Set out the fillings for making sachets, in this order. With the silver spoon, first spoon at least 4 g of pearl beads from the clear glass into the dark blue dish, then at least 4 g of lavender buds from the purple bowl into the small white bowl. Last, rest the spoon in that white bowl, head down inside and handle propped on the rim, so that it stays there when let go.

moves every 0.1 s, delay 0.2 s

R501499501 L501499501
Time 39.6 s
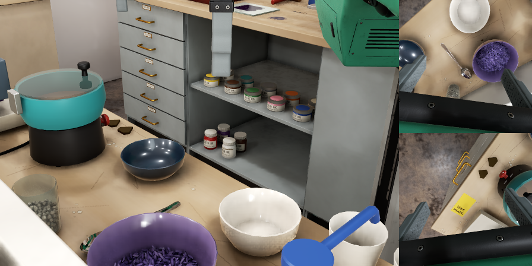C526 R462550509501600501494501400110e495508594 L506544396501600500495500400110e578529353

hold
L501500501500499500500
L500502501499497500500
L499505501499495501500
L498508501499494501500
Re500501499 L497511501499492501500e498505500
Re500501499 L495513502499490501500e497506500
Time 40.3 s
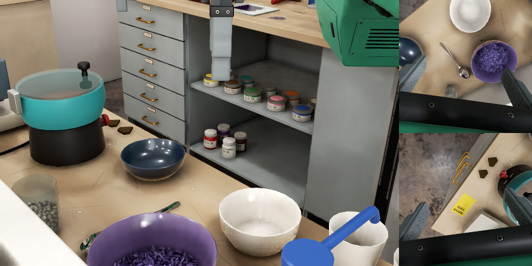C526 R462550509501600501494501400110e495508594 L505546396500600499500499400110e578529353

L494514502499489502500e497505501
L494516503499488502500e497505501
L493518504498488502500e495507501
L492519505498487502500e494506501
L491519506499487503500e495506501
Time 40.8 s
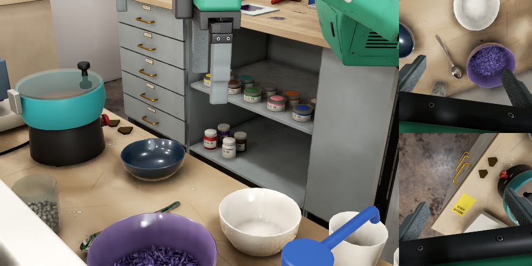C526 R462550509501600501494501400110e495507594 L502554396499600497520497402110e577532353

L491520508499487503500e494507501
L491520509498487504500e491507502
L490519510498487504500e490505502
L490519511498488504500e489506502
L490517511498488504500e487506503
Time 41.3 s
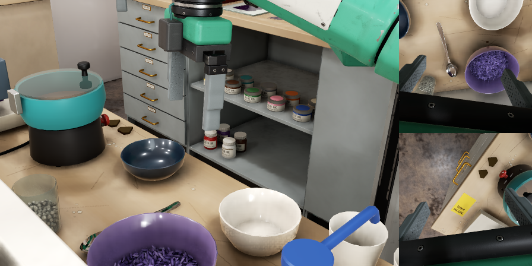C526 R462550509501600501494501400110e495508594 L496565400495600493543496410110e573536353

L491517512498489504500e487507503
L491515512499490505500e489506503
L492513512499491505500e489505503
L493512512499492504500e489503502
L493510511498493504500e487502503
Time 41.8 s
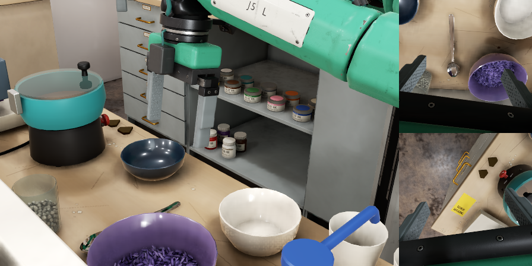C526 R462550509501600501494501400110e495507594 L490575405489599488560497420110e568539355

L494508510499494504500e489501503
L496506508499495503500e493501501
L497505507499496503500e494501501
L497504506e494500501
L499502504500498502500
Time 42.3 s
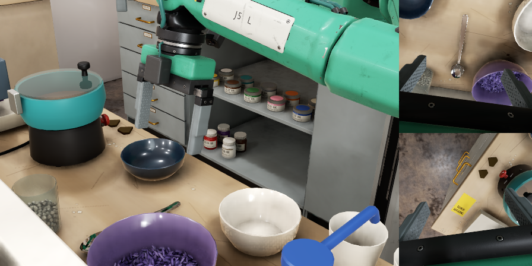C526 R462550509501600501494501400110e495508594 L487580410485597484569499428110e563539356

L500500502
hold
hold
L501499501
hold
hold
L502498502
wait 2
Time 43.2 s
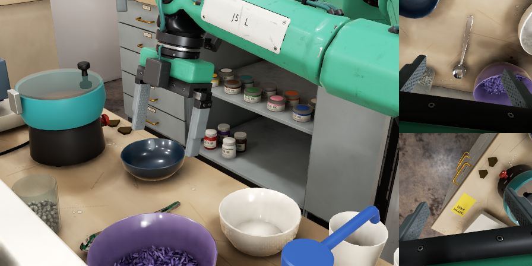C526 R462550509501600501494501400110e495508594 L486581411483597483571500430110e561539356

L501500501499500500460
L501508501497501502460
L500518500495501505460
L499530498492501508460
L497538497490501510467
